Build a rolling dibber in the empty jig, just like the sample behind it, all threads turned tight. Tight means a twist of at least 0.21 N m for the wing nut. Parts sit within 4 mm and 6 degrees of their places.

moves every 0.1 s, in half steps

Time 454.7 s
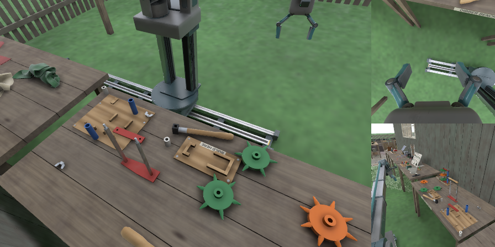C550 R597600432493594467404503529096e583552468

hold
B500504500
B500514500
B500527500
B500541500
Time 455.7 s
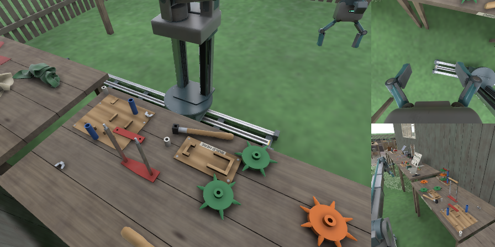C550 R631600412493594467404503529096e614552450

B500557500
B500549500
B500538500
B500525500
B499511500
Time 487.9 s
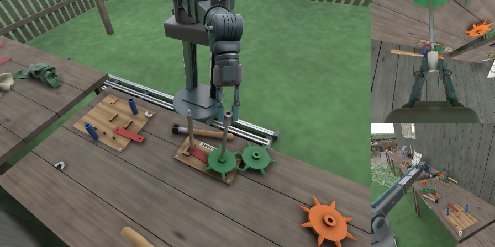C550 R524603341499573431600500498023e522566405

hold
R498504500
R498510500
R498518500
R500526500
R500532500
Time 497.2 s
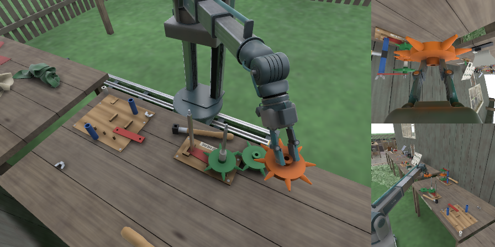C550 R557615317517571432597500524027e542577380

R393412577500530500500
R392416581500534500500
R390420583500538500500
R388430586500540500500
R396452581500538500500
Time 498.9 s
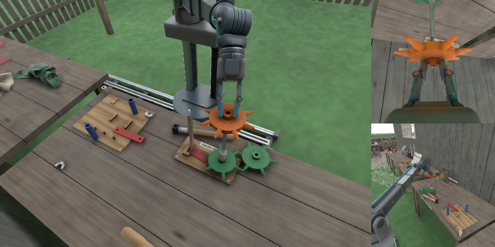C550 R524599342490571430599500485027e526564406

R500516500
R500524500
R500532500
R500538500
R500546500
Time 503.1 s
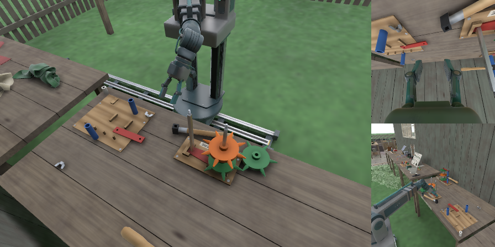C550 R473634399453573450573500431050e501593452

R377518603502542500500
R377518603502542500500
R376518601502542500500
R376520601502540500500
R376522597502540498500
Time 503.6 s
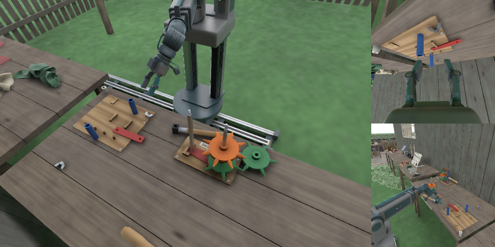C550 R449638419442574465552500414050e488595463

R376526597502538498500
R375530593500538500500
R375534592500536500500
R373538590500536500500
R373540588502536500500
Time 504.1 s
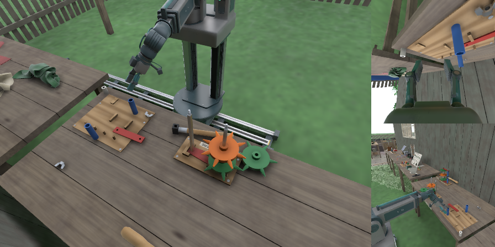C550 R425644437436574480530499404050e472600471

R372542586502536500500
R372542584502534500500
R372544584500534500500
R376544581500532500500
R391540571500530500500
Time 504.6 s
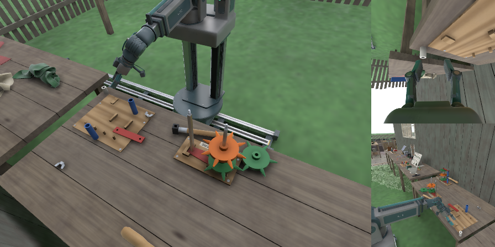C550 R401652453434575495508500400050e453606477

R411534556500524500500
R440522536
hold
hold
hold
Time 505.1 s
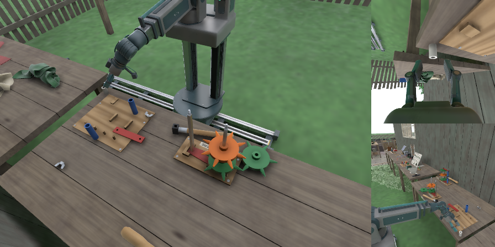C550 R391656459433575500499500400050e443610479

hold
R500500500
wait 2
R488514500
R474530500
R458548500500502500500
R450556501
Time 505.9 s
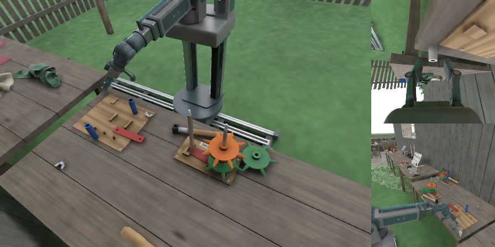C550 R387660459433575501499500400050e441613478

R454552500
R462542501
R476526501
hold
hold
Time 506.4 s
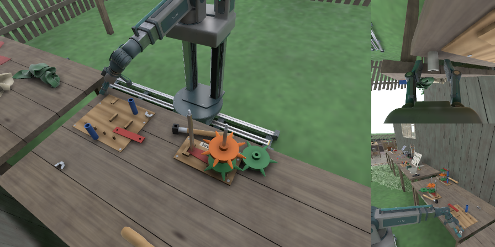C550 R381667459433575501498500400050e435619478

R500502500500500500460
R500500500500500500460
R500500500500500500460
R500500500500500500460
R500500500500500500464
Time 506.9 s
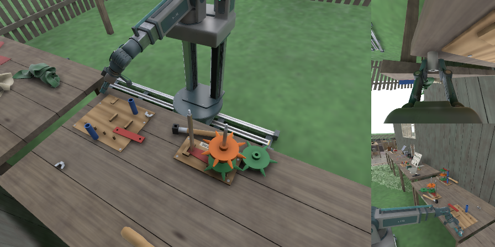C550 R381667459433575501498500400023e435619478

hold
hold
hold
R505476495500498500500
R513454490500496500500
R531434478500492500500
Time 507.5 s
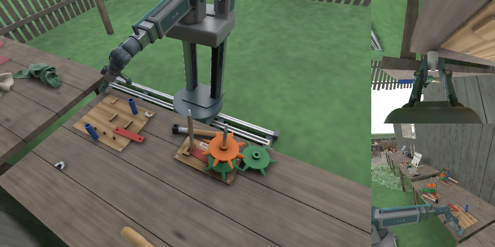C550 R382663458433575500499500400023e435617477

R550428465500490500500
R566430451500486500500
R579436441500484500500
R588440434500480500500
R596444431500478500500
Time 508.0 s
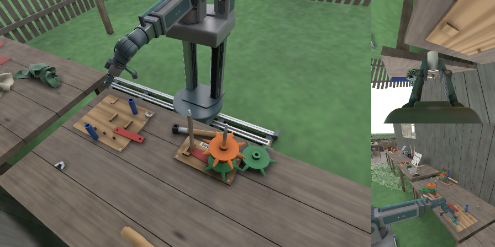C550 R396650448434575494509500400023e445606473

R601444426500476500500
R607444423500474500500
R610444421500472500500
R614444420500470500500
R616446418498468500500
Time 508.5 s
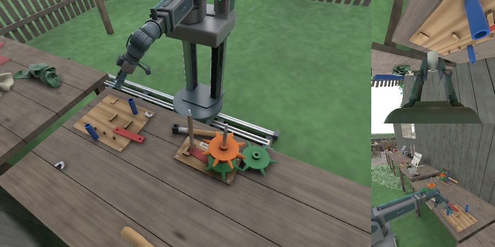C550 R417639433436575482527500404022e461598467

R618446417498468500500
R620446417500466500500
R622444415500464500500
R624446415500462500500
R624446415500462498500
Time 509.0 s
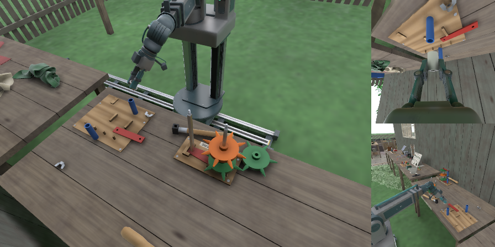C550 R440629417441574468548500412022e477589460

R624446415500462498500
R625446412500460498500
R625446412500460500500
R625446410498460500500
R623448411498460500500
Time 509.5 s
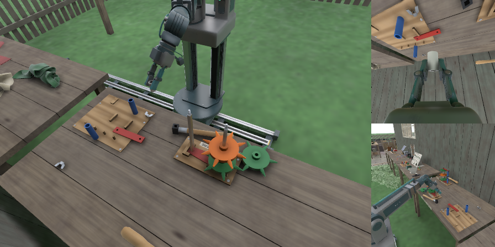C550 R464618400451575454569500427022e492580452

R623448409498460498500
R623450407500458498500
R622450405500458500500
R620450403500458500500
R620450401500458500500
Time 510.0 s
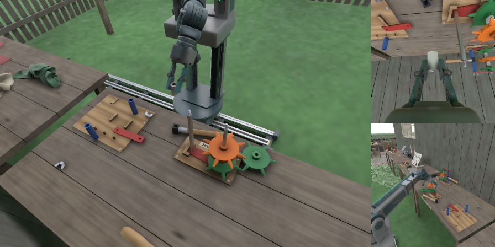C550 R487609382465575443585500448022e504572441

R618452399500458498500
R615452396500456498500
R613456394500456498500
R610460388500456500500
R608468385498456500500
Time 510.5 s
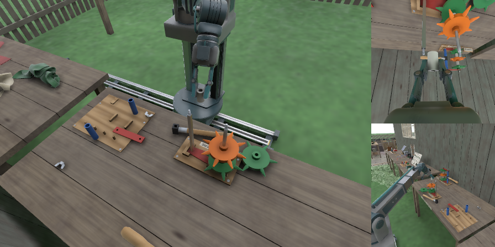C550 R509600362483575436597500474022e515564425

R601476379498458500500
R585494386498462498500
R569512398500468498500
R547526427500478498500
R526532456
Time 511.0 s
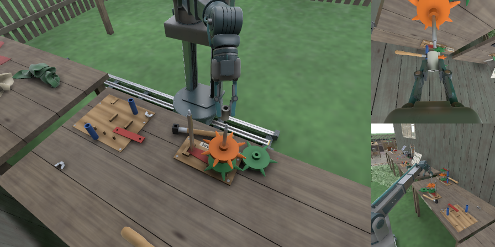C550 R523601343498575434600499496023e521562406

R511526480
R505516493500496500500
hold
hold
R500500500500500500500
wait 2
R498504500
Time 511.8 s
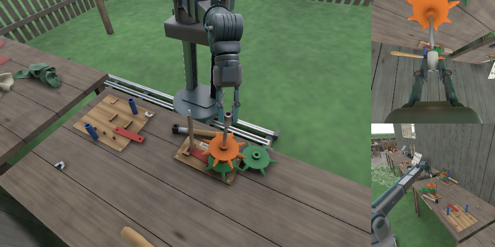C550 R524603341499575434600499498023e521565403

R498508500
R498518500
R498526500
R500532500
R500536500
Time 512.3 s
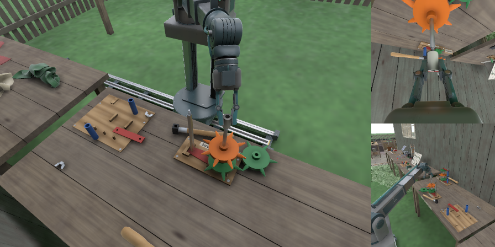C550 R524607341499575434600499498023e521568403

R500544500
R500554500
R500576500
R500594500
R500592500
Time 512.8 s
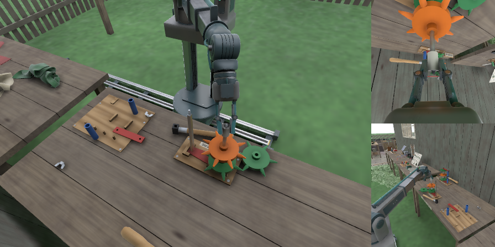C550 R524618341499575433600499498023e521578403

R500582500
R500562502
R500546500
R500528500
R500514500
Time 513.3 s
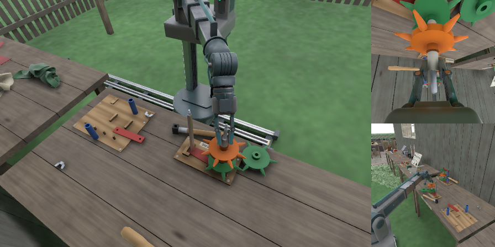C550 R524630341499575433600499498023e521589404

hold
hold
R500502500500500500521
hold
hold
hold
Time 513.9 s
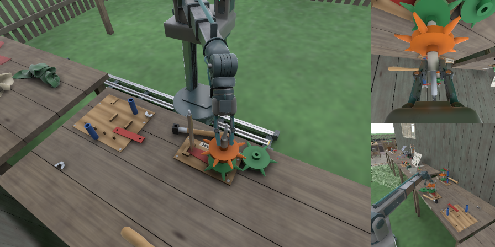C550 R524631341499575433600499498031e521590404

hold
hold
hold
hold
R501478520
R505460540500500500514
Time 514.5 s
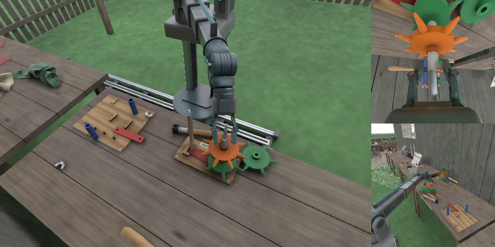C550 R524630342499575433600499498044e521589404

R531452564500504500500
R559464577498508500500
R592496572498510500500
R613528561496512501500
R619560545496514501500
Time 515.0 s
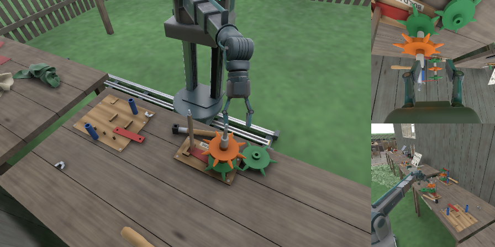C550 R538627355496574433600499493058e532586417

R617584529496516501500
R603604514496516501500
R587614504496514501500
R566608497498512500500
R548590496498510500500
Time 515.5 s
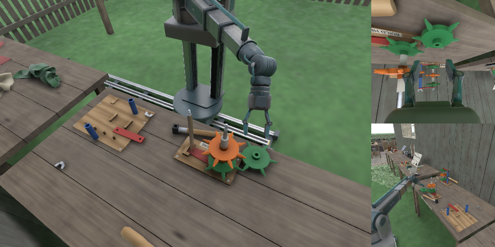C550 R555646357488572432599500483058e552602420

R530558496
hold
hold
hold
hold
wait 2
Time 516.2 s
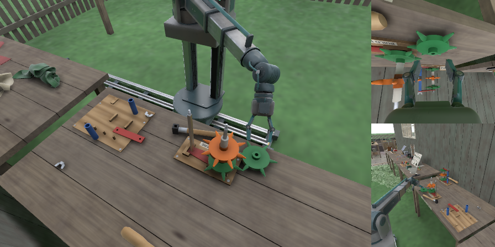C550 R558652357487572431598500481058e556609419

R498514486
R494530473
R492546457
R491556449
R492552453
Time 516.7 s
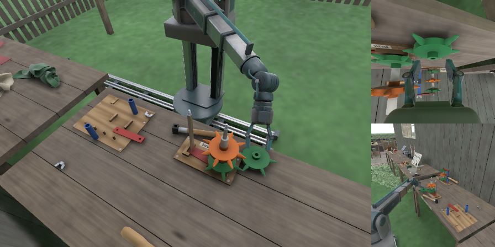C550 R557658351487572431598500481058e556614414

R493540461
R495524475
hold
hold
R500502500500500500460
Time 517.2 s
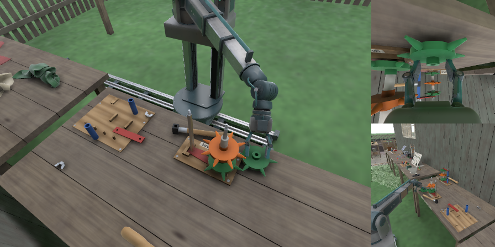C550 R556662346487572431598500481058e555618409

R500502500500500500460
R500500500500500500460
R500500500500500500460
R500500500500500500460
hold
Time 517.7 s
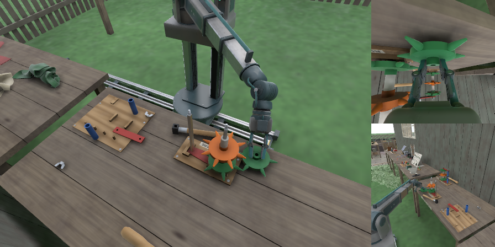C550 R556663346487572431598500481029e555618409

hold
hold
R500478500
R500454502
R502424502
R505406505500500502500
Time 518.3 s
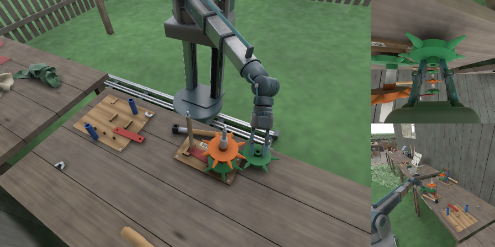C550 R556656347487572432598499481029e555614409

R505390505
R505382507501502504500
R501376506500504502500
R494370503
R480366499500506500500
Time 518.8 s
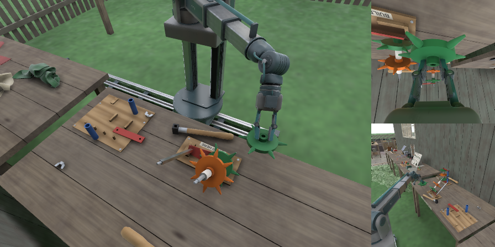C550 R557633348485572432598501479029e557595410

R467366496500508500500
R452366490500510500500
R440370488498510500500
R427374486498512500500
R417380485498512498500
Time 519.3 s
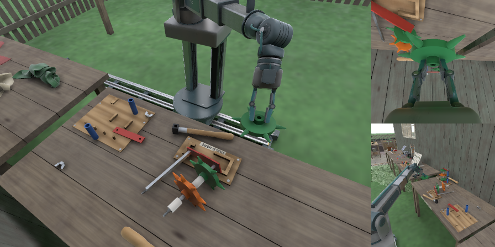C550 R546608346481572433596501473029e551573408

R403394483500516498500
R393412482500520498500
R393448482500522500500
R405482485498520500500
R434512491498514500500
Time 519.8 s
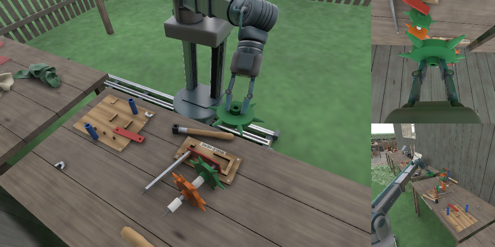C550 R527596342474572436592499462029e538560403

R461526495498510500500
R482522498
R494514501
hold
hold
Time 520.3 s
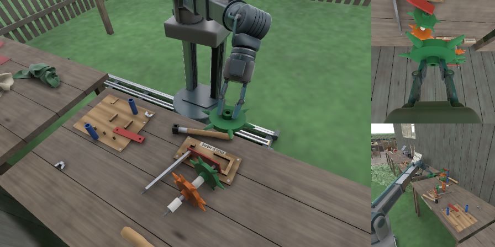C550 R524599342472572436591499459029e535563402

hold
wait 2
R500500500508500499500
R500498498514502498500
R499498496518504498500
R501498496518504498500
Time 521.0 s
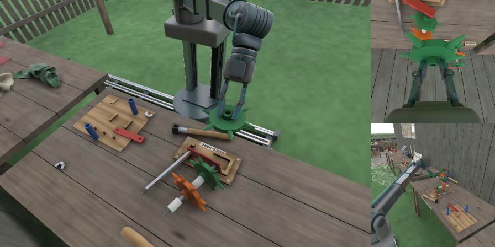C550 R524599342472576441591501458029e535561400

R502498498514502498500
hold
hold
hold
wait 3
R500504500
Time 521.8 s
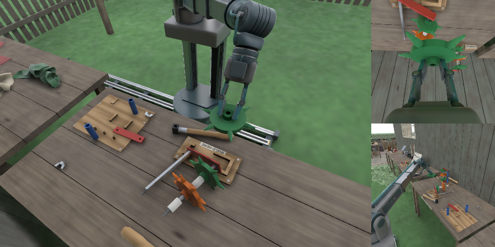C550 R524599342472579445590503457029e535559397

R498508500500502500500
R498518500
R498524500
R500530500
R500534500
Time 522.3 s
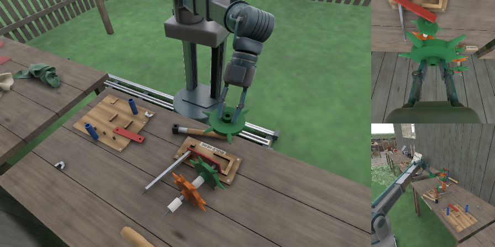C550 R524602342471579445590503457029e535562397

R500542500
R500548500
R500554500
R500554500
R500548502
